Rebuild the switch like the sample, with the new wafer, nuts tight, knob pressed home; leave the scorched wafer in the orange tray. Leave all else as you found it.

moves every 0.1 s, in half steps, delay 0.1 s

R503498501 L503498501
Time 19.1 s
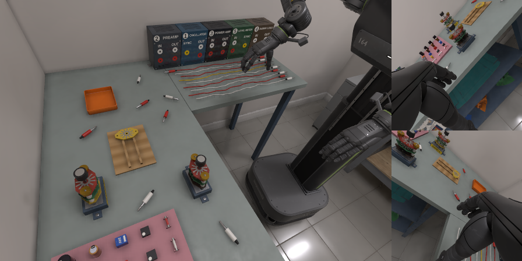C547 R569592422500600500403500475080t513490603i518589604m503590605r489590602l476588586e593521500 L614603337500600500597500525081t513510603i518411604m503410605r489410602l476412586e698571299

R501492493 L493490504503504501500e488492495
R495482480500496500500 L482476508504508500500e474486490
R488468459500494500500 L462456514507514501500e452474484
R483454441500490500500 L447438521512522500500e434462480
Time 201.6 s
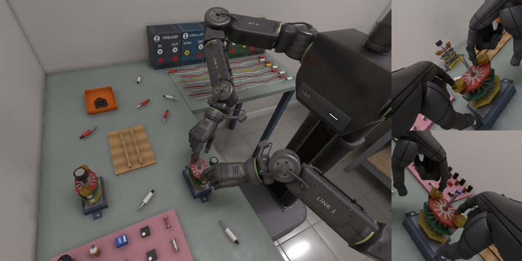C547 R516626346495596471435475428036t512510605i517580605m505537562r491533555l482532550e529565449 L527627325474595515596526505038t513490604i509417603m505464562r491467556l482468550e618601271

R463496507i494486500e497490486 L475496542i505518502
R484496468e489496456 L461496497i503517501
R511498441i500499500e484502440 L464498456i501503500e496480493
R531502441i501502500e488508447 L479502438i500497500
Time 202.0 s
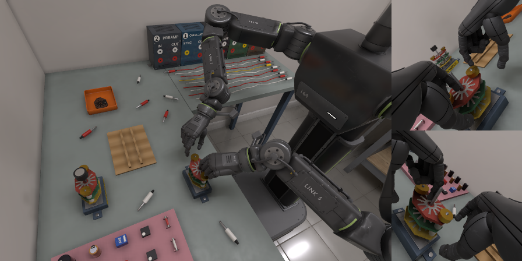C547 R512626345495596471434475429030t512509605i511566605m505537562r491533555l482532550e528564445 L522626328474596515597525503028t513490604i514436606m505464562r491467556l482467550e613601273

R544498464e493508467 L503498443i499495500
R549498493e498510492 L526498460
R536498519e502506515 L535498489
R510498538e506500536 L533498518
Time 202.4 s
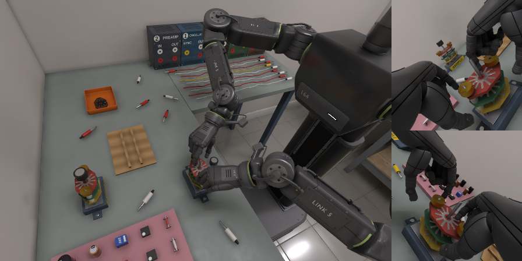C547 R519626340495596471434475429030t512510605i512569605m505537562r491533555l482532550e527565441 L523626320474595515597526503030t513490604i513432606m505464562r491467556l482467550e617598270

R485498547e509494545 L526498543
R472500552e512496550 L522500556
R462500547i498498500e511494540 L512500562
R451498535e505492518 L492498564i504509501
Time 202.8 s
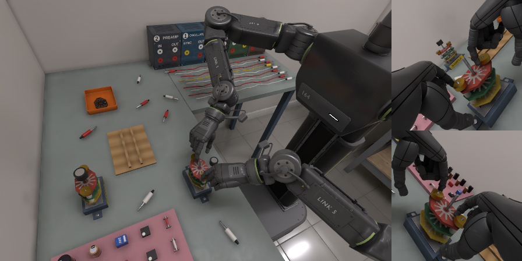C547 R518626345495596471436475427033t512509605i520574606m505537562r491533555l482532550e529564448 L528627323474595515596526506036t513490604i509419604m505464562r491467556l482468550e618601271

R454498512i493494500e497490486 L471494551i505515501
R477496479i494490500 L459496514i505521501
R510498448i498497500 L465498462i501506500
R535500436i500501500 L484500435
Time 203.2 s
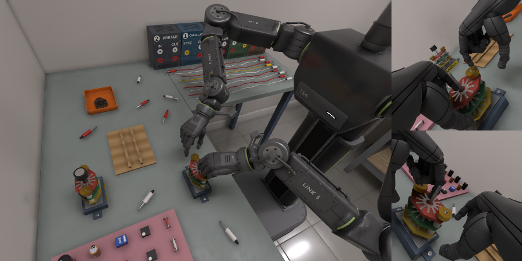C547 R511626347495595471434475429030t512509605i512568606m505537562r491533555l482532550e529563448 L522626330474596515597525503028t513490604i513435605m505464562r491467556l482467550e613601274

R546500460 L504500438i499496501
R548498491 L525498458i499497500
R534498520 L534498490
R508496539 L532498521
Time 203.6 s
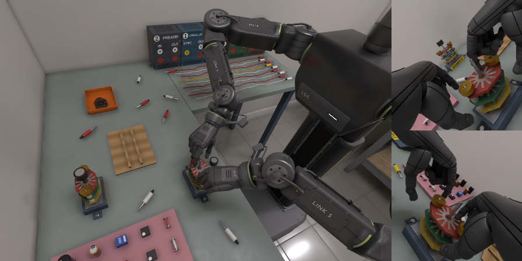C547 R519626341495596471434475429031t512509605i512569606m505537562r491533555l482532550e527565442 L524626320474595515597526503030t513490604i513432605m505464562r491467556l482467550e619599270

R488498548e509494545 L528500542
R474500551e512492550 L522500556
R462498547e510488538 L511498560e474514519
R454498533i496492500e505490518 L493496561i504511501e463510523
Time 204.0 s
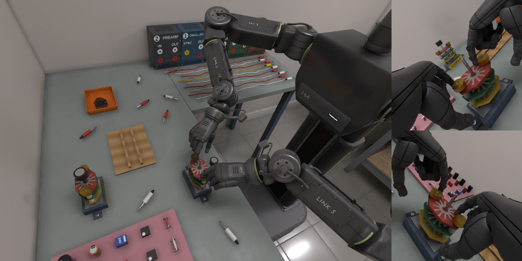C547 R517626345495596471435475428035t512509605i518578606m505537562r491533555l482532550e528565447 L527627324474595515597526505037t513490604i509419604m505464562r491467556l482467550e619600270

R463496507i496487500e497492486 L474494544i505519502
R484498468i498492499e488502454 L462496498i503516501
R511500441i499499500e485506442 L466500455i501503500
R531502441i500502500e488506447 L478504437i500497500
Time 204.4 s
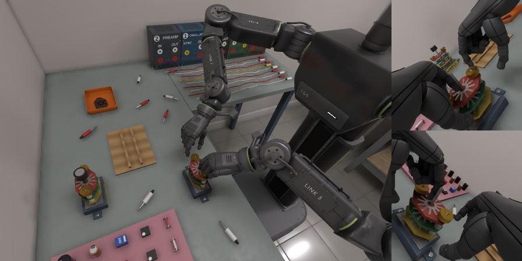C547 R512626346495596471434475429029t512509605i512566605m505537562r491533555l482532550e528563447 L523626330474595515597526503028t513490604i514436605m505464562r491467556l482467550e613601274

R544500464 L502500442i499495500
R549498493 L526496460
R530496517 L532496491
R499496531 L520498523
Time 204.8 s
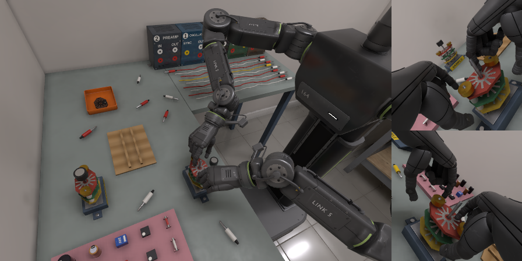C547 R519626340495596471434475429030t512510605i513569605m505537562r491533555l482532550e527565441 L523626320474595515597526503030t513490604i513432605m505464562r491467556l482467550e617598270

R474498535 L510500542
R467500539 L509500552
R469500531 L504500544
R474498510i498496500 L489498534i502507501
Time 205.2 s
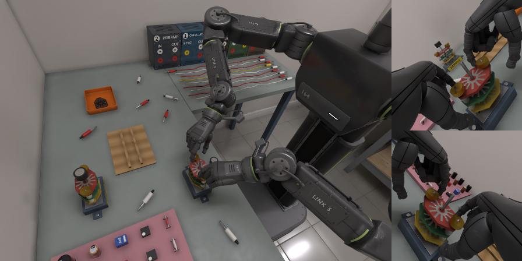C547 R515626345495596471434475429033t512509605i514573605m505537562r491533555l482532550e528565445 L525627326474595515597526503033t513490604i511425605m505464562r491467556l482467550e617600271

R482498492i499495500 L479496516i501508501
R489498485i500499500 Li500503500
Li500499500
hold
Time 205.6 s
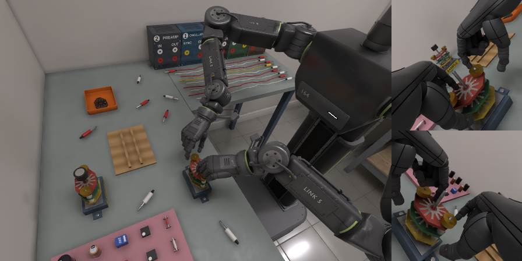C547 R512626345495596471434475429030t512509605i512568605m505537562r491533555l482532550e528564445 L522626329474595515597526503030t513490604i513433606m505464562r491467556l482467550e613601274

hold
hold
hold
hold
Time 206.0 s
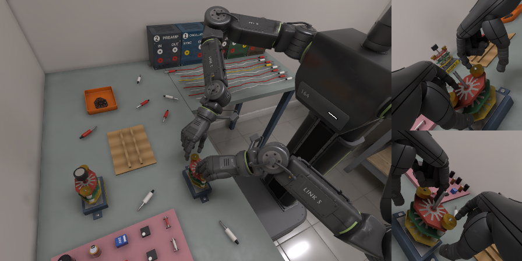C547 R512626345495596471434475429031t512509605i513569605m505537562r491533555l482532550e528564445 L522626329474595515597526503031t513490604i513431606m505464562r491467556l482467550e613601274

R513500523498500501500e506500522 L527498503
R523498540e510498538 L545498507
R508498535 L531498515
R489496509 L498498517
R483500473 L469500497
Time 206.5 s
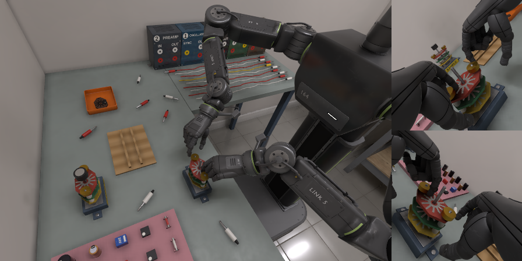C547 R514626349494595470434474429031t512509605i513569605m505537562r491533555l482532550e529564450 L527626329474595515597526503031t513490604i513431606m505464562r491467556l482467550e616602272

R496502447 L457500469
R522500442 L471498448
R542498453 L494496441
R551496480e496506477 L519496452
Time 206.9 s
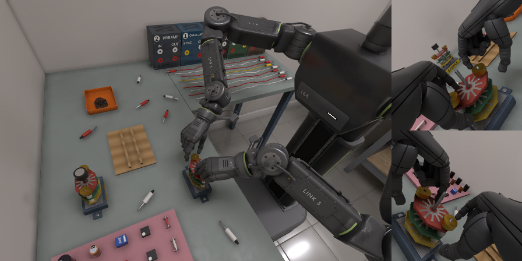C547 R512626343495595470434474429031t512509605i513569605m505537562r491533555l482532550e528565443 L521627326475596515597525503031t513490604i513431606m505464562r491467556l482467550e614601273

R544496505e500502500 L533498472e535488476
R523498528e505498520 L534500504
R497498543 L529500532
R478500551 L524500551
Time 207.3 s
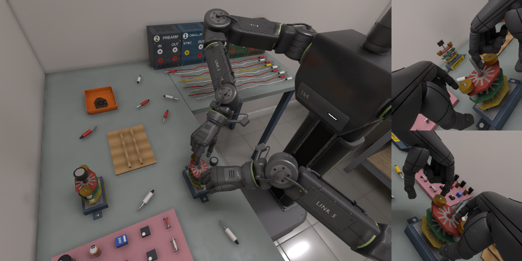C547 R519626342494595470434474429031t512509605i513569605m505537562r491533555l482532550e528565444 L526626321474595515597526503031t513490604i513430606m505464562r491467556l482467550e619599270

R469500552 L519498558
R459498541 L502498561i503508500
R454498524i494490500 L484496553i504515501
R474498487i497488500 L467498519i504520501
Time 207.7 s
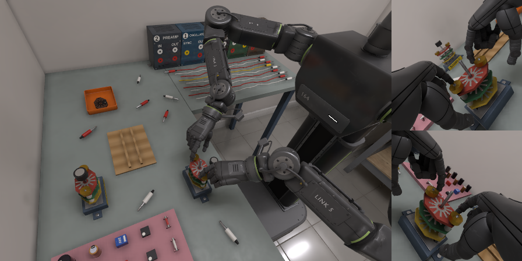C547 R515626347495596471435474428035t512509605i515578605m505537562r491533555l482532550e529565450 L527626326474595515596526504037t513490604i510417604m505464562r491467556l482467550e617601272

R497498449i499497500e485498442 L459498472i501506500
R522500437i500501500e486502439 L471502445i501498500
R540500450i501502500e490504450 L490500437i500496500
R548498480 L516498452i499497500
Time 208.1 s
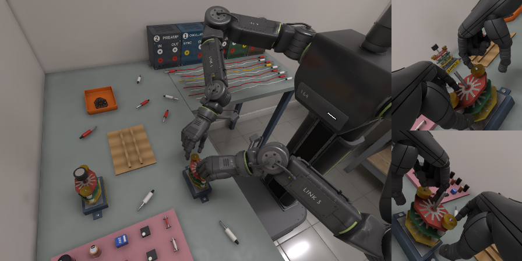C547 R512626343495595470434474429030t512509605i512568605m505537562r491533555l482532550e528564444 L521626327474596515597525503029t513490604i513434605m505464562r491467556l482467550e614601273

R545498507 L533496472
R522498531 L535498505
R497498543 L531500531
R478500551 L524500551
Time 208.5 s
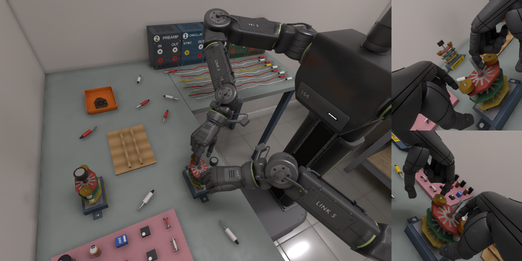C547 R519626342494595470434474429031t512509605i513569605m505537562r491533555l482532550e527565442 L525626320474595515597526503030t513490604i512432605m505464562r491467556l482467550e619599270

R469500552 L520500560
R459498541i497495500 L502498561i503508501
R455498523i495490500e501486502 L483496555i504515502
R474498487i497487500 L467498519i504519502e470494512
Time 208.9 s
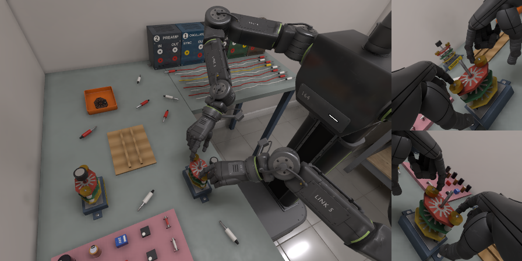C547 R515626347495596471435474428035t512509605i515578605m505537562r491533555l482532550e529565450 L527626326474595515596526504037t513490604i510417603m505464562r491467556l482467550e617602272

R497498449i499497500 L459498472i501507500e485482497
R522500437i499501500 L470502443i501498500
R539500451i500502500 L490500437i500496500
R548498480i500502500 L516498452
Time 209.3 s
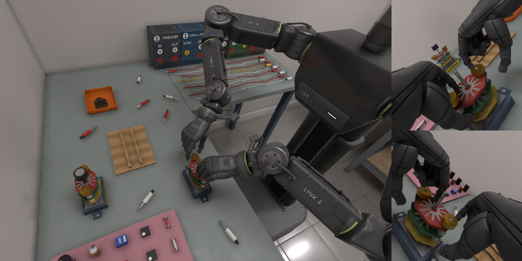C547 R513626343495595470434474429030t512509605i512567605m505537562r491533555l482532550e528564443 L521626327474595515597525503029t513490604i513435605m505464562r491467556l482467550e614600273

R545496507 L534496474i499498500
R523498528 L535498505
R497498543 L529498532
R478500551 L524500551i500499500
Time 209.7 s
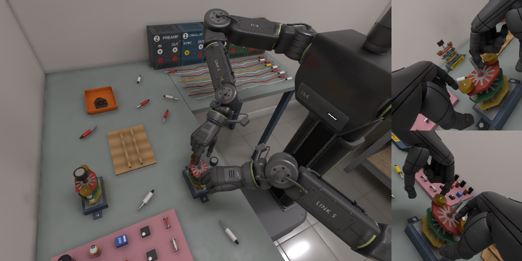C547 R520626342494595470434474429031t512509605i512569605m505537562r491533555l482532550e527565443 L525626320474595515597526503030t513490604i512432605m505464562r491467556l482467550e619599269

R468500553 L520500560
R458498540i497494500e508490526 L502498561i503508501
R455498523i495489500e501488502 L482496554i504515501
R476496486i498488500e492492465 L467498519i504520502
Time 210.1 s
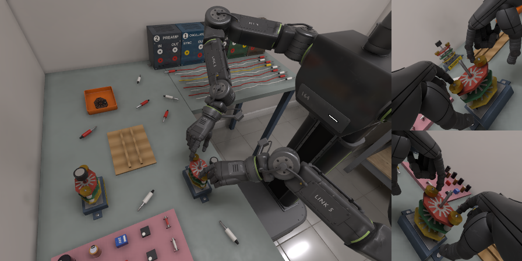C547 R515626347495596471435475428034t512509605i514577605m505537562r491533555l482532550e529565450 L527626327474595515596526504037t513490604i510417604m505464562r491467556l482467550e617601272

R497498449i499497500e486498443 L461498471i501506500e487486501
R522500437i500501500 L471500445i501498500
R539500451 L490500437i500496500
R548498480i501502500 L516498452i499497500
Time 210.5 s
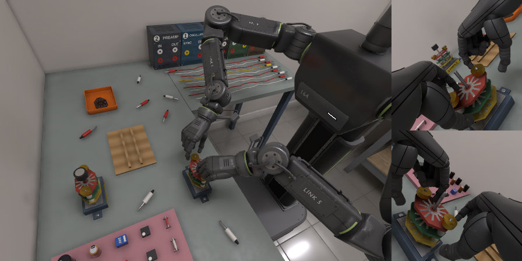C547 R513626343495595470434474429030t512509605i512567605m505537562r491533555l482532550e528564443 L521626327474595515597525503029t513490604i513434605m505464562r491467556l482467550e614600273

R542498506 L531496473
R515498523i500501500 L526498506
R484498532 L514500533i500499500
R469500538 L507500549
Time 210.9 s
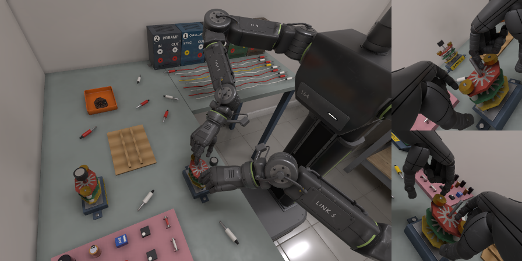C547 R519626342494595470434474429031t512509605i513569605m505537562r491533555l482532550e528565444 L525626321474595515597526503030t513490604i512432605m505464562r491467556l482467550e618599270

R469500538e508488530 L508500551
R472498523 L498498540i502504500
R477496499i499495500 L483498523i502506500
R485498486i500498500 L481496506i501505500
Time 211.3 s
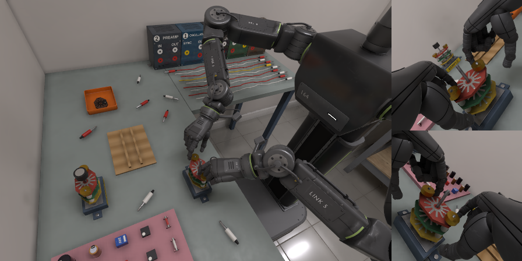C547 R514626346495595470434474429031t512509605i513571605m505537562r491533555l482532550e528564447 L525627328474595515597526503032t513490604i512428605m505464562r491467556l482467550e616601272

R492500486 Li500501500
hold
Li499499500
hold
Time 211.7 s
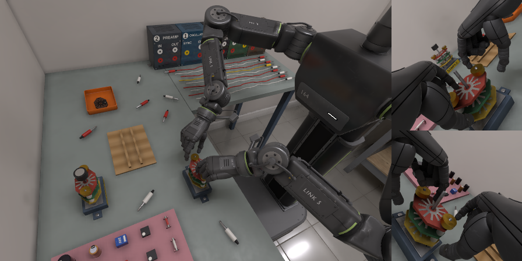C547 R511626344495595470434474429030t512509605i513569605m505537562r491533555l482532550e528564445 L522626328474595515597526503030t513490604i513432605m505464562r491467556l482467550e613601274

Li500499500
hold
R500496500 L502498499
R501478502 L503480498
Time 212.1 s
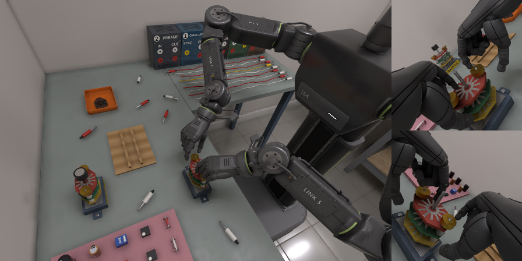C547 R511626345494595470434474429030t512509605i513569605m505537562r491533555l482532550e528564445 L522626328474595515597526503031t513490604i513431605m505464562r491467556l482467550e613601274

R503456501 L508460493
R509440504 L514448485501502497500
R517436506 L523448471503502494500e512458473
R526446509505504497500 L535454453505502488500
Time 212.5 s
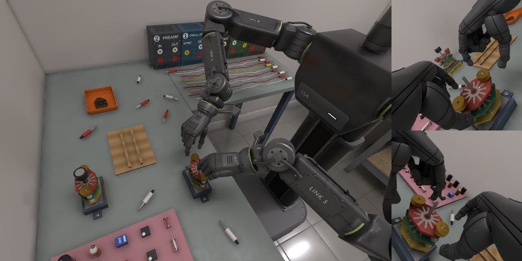C547 R512618345494595470434474429030t512509605i513569605m505537562r491533555l482532550e529558447 L524619326476596516597524503031t513490604i513431605m505464562r491467556l482467550e614597271

R533462509511510496500 L547462437506504483500
R545476514521518493500e503450477 L559466421506504478500
R558488518527522491500e503450464 L566470410507506475500
R566500523531526490500e501454453 L569470406507506475500
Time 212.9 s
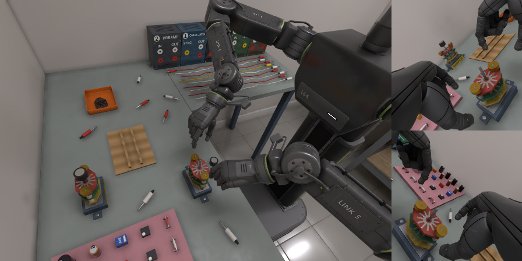C547 R518613347495597478429481432030t512509605i513569605m505537562r491533555l482532550e529553446 L532614316485597519599515502031t513490604i513431605m505464562r491467556l482467550e621591266

R568514523533526489500 L567474412506506478500
R557522520529522490500 L555476427505504481500
R544530517524518493500 L540482445504502486500
R533544514 L524488468502502492500
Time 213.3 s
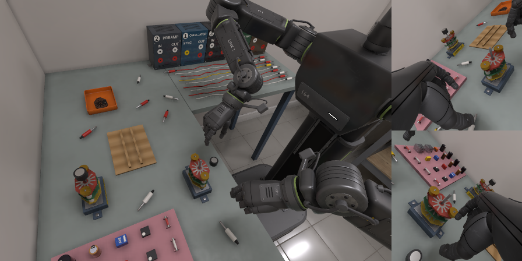C547 R528615351499600495419496441030t512509605i513569605m505537562r491533555l482532550e530547438 L543610302497597524600503499031t513490604i513431605m505464562r491467556l482467550e634584260

R526560513
R519580510e488544479 L503498498501500497500
R510590506e487554477
R506584503e490552478
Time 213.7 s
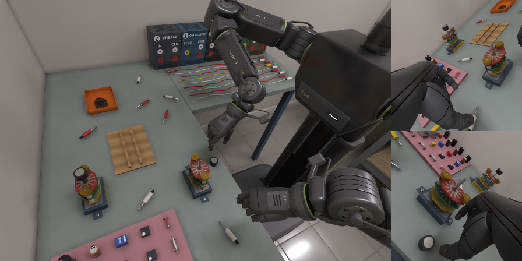C547 R532626353499600500417499444030t512509605i513569605m505537562r491533555l482532550e528551433 L545609299500597525600500499031t513490604i513431605m505464562r491467556l482467550e637582259

R503566501
R501540502
R502518503
hold
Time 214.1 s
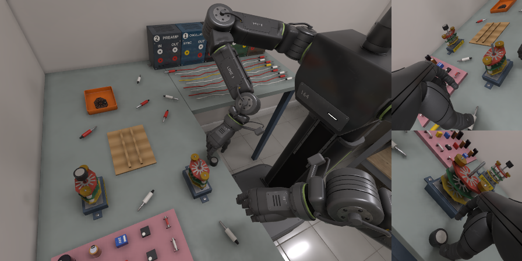C547 R532637353500600500417500444030t512509605i513569605m505537562r491533555l482532550e527558430 L545609299500597525600500499031t513490604i513431605m505464562r491467556l482467550e637582259

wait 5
R499498503
hold
hold
hold
Ri500501500
Rt500498500i500504500m500500504r500500501
Rt500492501i502510501m499504520r500498510l501499504
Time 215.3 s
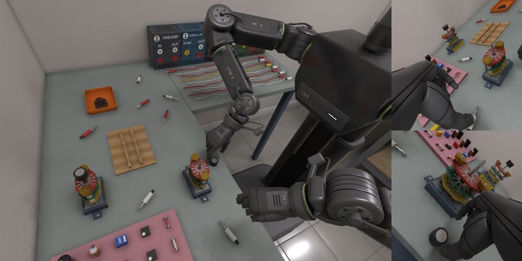C547 R532637354499600500417500444031t512509605i513569605m505537562r491533555l482532550e527559430 L545609299500597525600500499031t513490604i513431605m505464562r491467556l482467550e637582259

Rt500485500i504515500m498523537r499507532l500501521
Rt500483499i505515499m498544537r497537545l497521538
Rt500488498i503510498m499544522r498552535l493549532
Rm500532506r499544514l494553514
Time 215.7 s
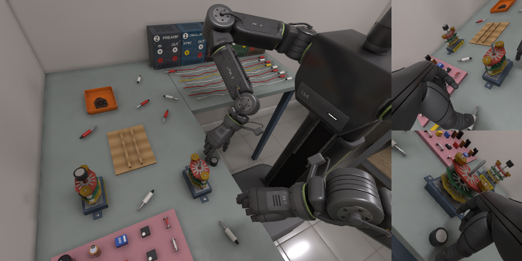C547 R532637354499600500417500444062t512496605i516584606m503557599r490540589l482534573e527559430 L545609299500597525600500499031t513490604i513431605m505464562r491467556l482467550e637582259

Rm500515500r501526500
Rr500512498l500514495
Rt500502501i500495501m500497500r500499499l501488504
R503504501t500508501i500489501m500490500r500490500l500493503
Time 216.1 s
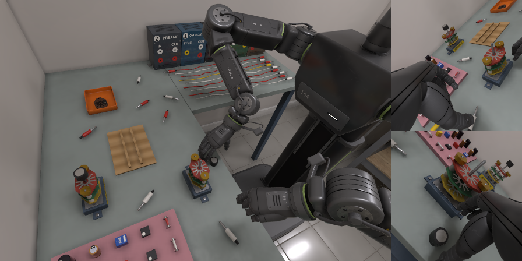C547 R532637354499600500417500444080t512490603i517589604m503589605r489588603l476586587e527559430 L545609299500597525600500499031t513490604i513431605m505464562r491467556l482467550e637582259

R503512501t500513501i500486501m500488500r500488500l500493503
R503518501499500498500i500488500m500489500r500488500l500495501
R503522501i500491500m500489500r500490500l500493501
R503524501t500504499i500496500m500495500r500495500
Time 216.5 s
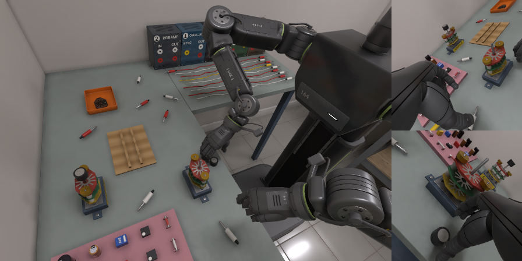C547 R532639353500600500417500444062t512500606i517574606m503577605r489575602l477576591e527560430 L545609299500597525600500499031t513490604i513431605m505464562r491467556l482467550e637582259

R503526501t500503498i500497500m500495500r500497500
R503524501t500498500i500499500m500499500
R503520501t501513500i500490499m500494499
R501516502t500502500i500499500m500499500
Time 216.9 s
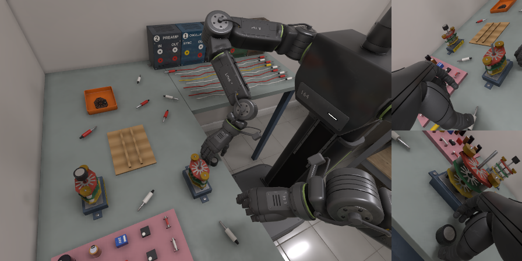C547 R533643353500600500417500444052t512505605i517569605m503570606r489569602l477570591e527564429 L545609299500597525600500499031t513490604i513431605m505464562r491467556l482467550e637582259

R501514502t500502499e500502491
R502512503t500499499e501504493
R502510503
R501508502t500501500
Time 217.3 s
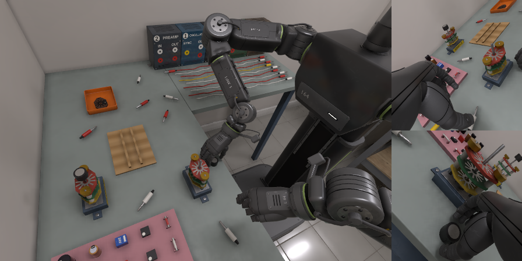C547 R533646353500600500417500444046t513509604i517568605m503568605r489569602l477570591e527565428 L545609299500597525600500499031t513490604i513431605m505464562r491467556l482467550e637582259

hold
R501500502
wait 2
Rt500505500i500495500m500495500r500495500l500494500
hold
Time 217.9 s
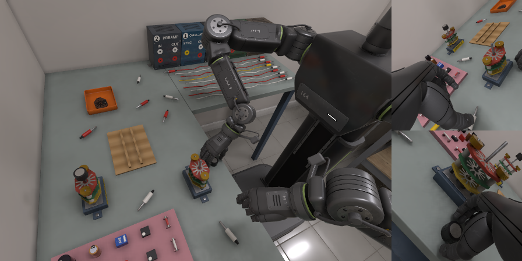C547 R533647353500600500417500444046t513510604i517568605m503568605r489569602l477571591e527566428 L545609299500597525600500499031t513490604i513431605m505464562r491467556l482467550e636583259

Rt500505500i500495500m500495500r500495500l500494500
Rt500504500i500495500m500495500r500495500l500494500
Rt500504500i500494500m500495500r500495500l500494500
Rt500504500i500494500m500494500r500495500l501494500
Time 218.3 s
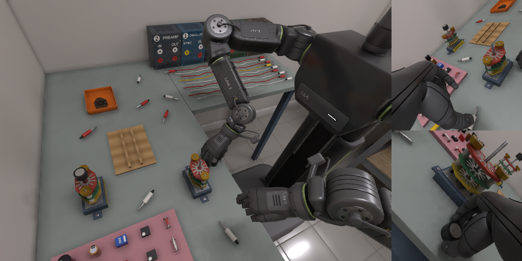C547 R533647353500600500417500444034t513515604i517562606m503562605r489563602l476563592e527566428 L545609299500597525600500499031t513490604i513431605m505464562r491467556l482467550e636583259

Rt500504500i501494500m500494500r500494500l501494500
Rt500504500i501494500m500494500r500494500l500495500
Rt500499500i500499500m500497500r500494500l500495500
Rt500508499i499496499m500498499r500494500
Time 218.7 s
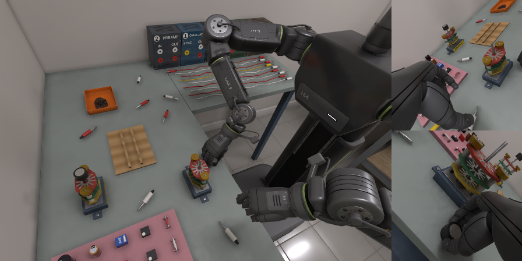C547 R533647353500600500417500444025t513518605i518555606m503556606r489555602l477555592e527566428 L545609299500597525600500499031t513490604i513431605m505464562r491467556l482467550e636583259

Rt501517496i499493497m500497498
Rt502523493i500489496m501496497
R501486502m501494498
R501464502t501520494i499487496m501492497r500498500l500498500
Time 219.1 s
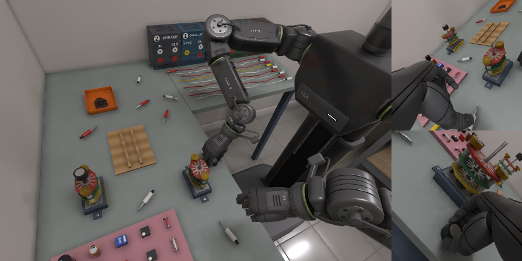C547 R533647353500600500417500444023t513520604i518556605m503556605r489550602l477552592e527566428 L545609299500597525600500499031t513490604i513431605m505464562r491467556l482467550e636583259

R501430502t501516496i499488497m500491498
R501400502t500513497i499490498m500492498e507430517
R502378503e514414520
R503368501t501516496i499489497
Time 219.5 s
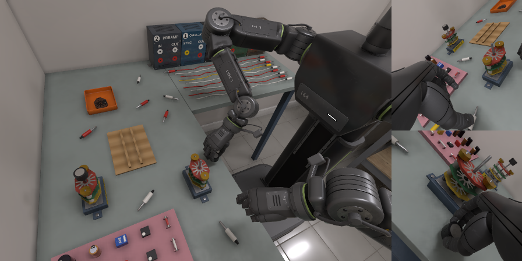C547 R532637353500600499417500444023t513520604i518555606m503556606r489548602l477550592e527559430 L545609299500597525600500499031t513490604i513431605m505464562r491467556l482467550e636582259

R499378498t501519494
R493396492t502521493i499488496m501492497
R485420481
R472442467
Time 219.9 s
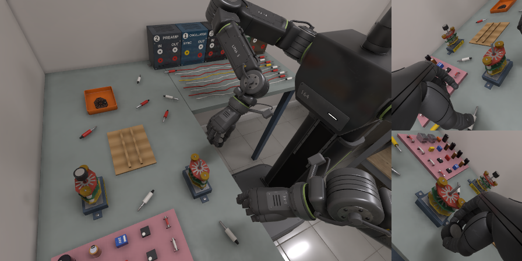C547 R532616353500600499417500444022t513520604i517555606m503556606r489548602l477550592e530546434 L545609299500597525600500499031t513490604i513431605m505464562r491467556l482467550e637582259

R460464449501500502500t501520494m500492497e503482461
R445482430t500514497i500491498m500493498e501494440
R438494422501500502500t501515496i500490497e498504432
R441500428t501517495m501493497
